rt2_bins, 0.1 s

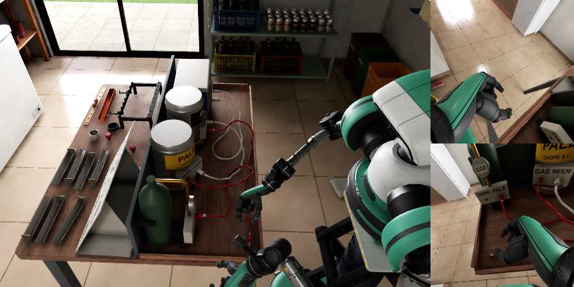R 388 -83 85, 11 73 -67, 92 -32 -21, 16, tips 15 25 124, 15 70 125, 6 43 74, -10 40 66, -22 39 60. L 487 163 163, 53 -51 -68, -33 -86 38, 28, tips 15 -17 125, 15 -76 126, 7 -44 74, -10 -40 66, -21 -39 60. Base. Camera 477 601 1080, 3 -73 -68, -100 -4 0

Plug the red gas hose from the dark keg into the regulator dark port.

0 124 129 125 128 125 140 211 128 128 128 128 128 128 128 128 128 128 128 128 128 128 128 128 128 128 128 128 128 182 128 128 128 128 128 128 128 128 128 128 128 128 128 128 128 128 128 128
